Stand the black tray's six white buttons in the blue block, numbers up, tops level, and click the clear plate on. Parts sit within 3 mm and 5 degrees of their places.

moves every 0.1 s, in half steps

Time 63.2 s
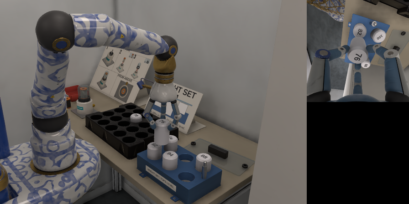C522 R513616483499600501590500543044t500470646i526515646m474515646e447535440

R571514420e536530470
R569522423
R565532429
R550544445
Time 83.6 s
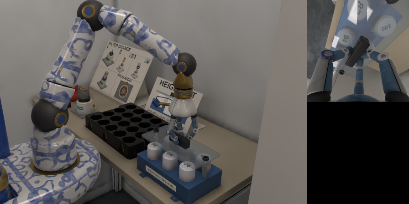C522 R527629484501600495576502565015t500478646i507510641m494510641e455534509

R498514501
R500514500
R502512499
R500510500
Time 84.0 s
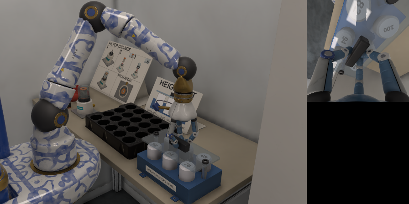C522 R527632484501600495576503565014t500478646i507510641m494510642e456535509

R498512501
R500512500
R500516500
R500518500i489484490m511484490
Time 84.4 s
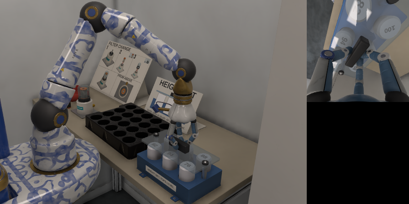C522 R527633484501600495576502565014t500478646i507510641m494510641e457536509

R500518500t500524488i486486489m514486488
hold
hold
R501508502
R501502502
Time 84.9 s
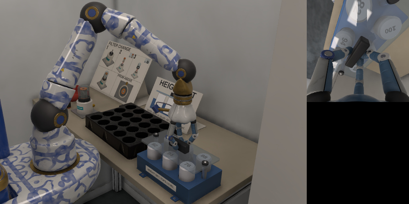C522 R527634484501600495576503565014t500478646i506510641m494510641e457536510

R501496502
R501492502e498502507
Re498502507
hold
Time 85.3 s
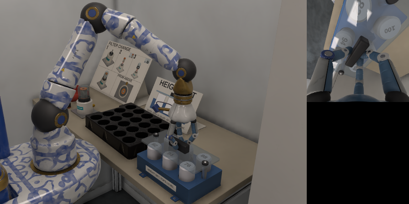C522 R527633484501600495576503565014t500478646i506510641m494510641e457536511

hold
R500498500t500513495i493492495m507492495
R500500500t500499500i499500500m501500500
Ri501500500m499500500
R500498500t500499500i501501500m499501500
R500496500t500499500i502501500m498501500
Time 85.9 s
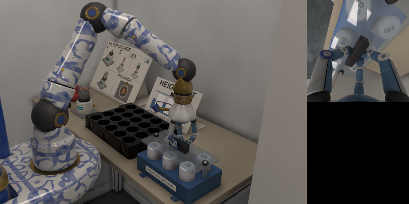C522 R527633484501600495576503565019t500475647i508511642m492512642e456536510

R500494500t500498500i502501500m498501500
R500486500t500491499i514505502m486505502
R500474500t500486500i520507504m480507504
R500458500t500483500i524509504m476509504
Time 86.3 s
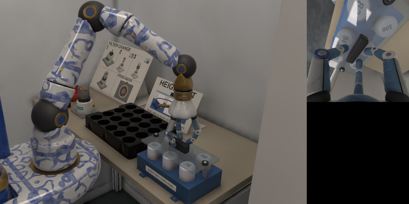C522 R527629484501600495576502565045t500464647i522517645m477517645e455535510

R500442500t500483500i522509502m478509502
R500430500t500485500i519509501m481509501
R500422500t500491500i513506500m487506500
R500426500
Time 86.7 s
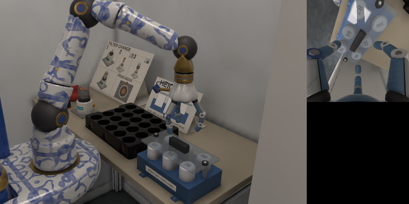C522 R527616484501600495576502565085t500448647i543525647m457525647e450531505

R500438500
R502454499
R500470500e499500503
R501486502e500502506
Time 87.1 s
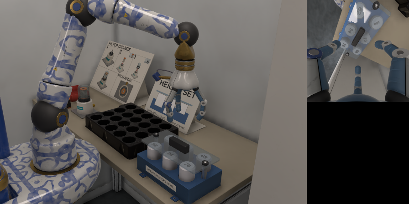C522 R527606484501600495576502565089t500447647i545527646m455527646e448530503

hold
hold
R499500498
hold
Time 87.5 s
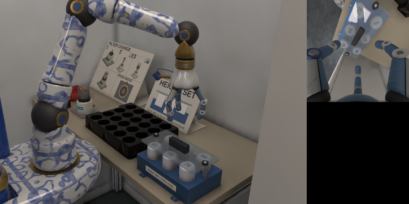C522 R527605484501600495576502565089t500447647i545527646m455527646e448530504

hold
hold
hold
hold
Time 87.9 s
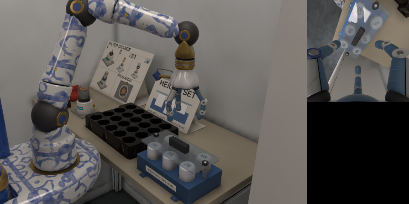C522 R527605484501600495576503565089t500447647i545527646m455527646e448530504

done
